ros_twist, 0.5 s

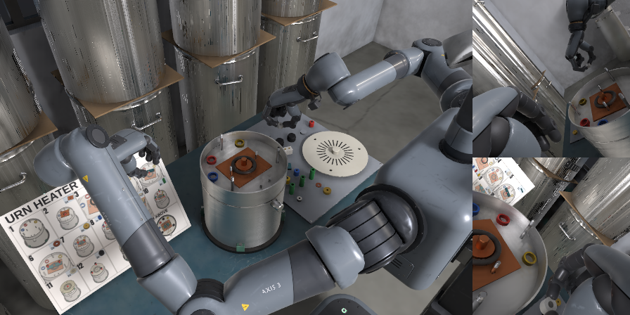R 479 -23 293, -1 -1 -100, 92 39 -1, 3, tips 17 32 107, 25 57 108, 6 45 64, -14 43 57. L 523 366 373, 10 -33 -94, -26 90 -35, 20, tips 17 -29 123, 25 -65 125, 6 -65 124, -14 -66 121. Base. Camera -51 624 991, 52 -48 -70, -67 -74 0

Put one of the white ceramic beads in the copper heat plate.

right_twist: {linear: {x: 0.000, y: 0.099, z: -0.012}, angular: {x: 0.00, y: 0.00, z: -0.73}}
right_gripper: {position: 0.000}
right_thumb: {thumb_x: 0.000, thumb_y: 0.000, thumb_z: 0.000}
right_index: {index_x: 0.000, index_y: 0.000, index_z: 0.000}
right_middle: {middle_x: 0.000, middle_y: 0.000, middle_z: 0.000}
right_ring: {ring_x: 0.000, ring_y: 0.000, ring_z: 0.000}
left_twist: {linear: {x: 0.000, y: 0.000, z: 0.000}, angular: {x: 0.00, y: 0.00, z: 0.00}}
left_gripper: {position: 0.020}
left_thumb: {thumb_x: 0.000, thumb_y: 0.000, thumb_z: 0.000}
left_index: {index_x: 0.000, index_y: 0.000, index_z: 0.000}
left_middle: {middle_x: 0.000, middle_y: 0.000, middle_z: 0.000}
left_ring: {ring_x: 0.000, ring_y: 0.000, ring_z: 0.000}
cmd_vel: {linear: {x: 0.000, y: 0.000}, angular: {z: 0.000}}
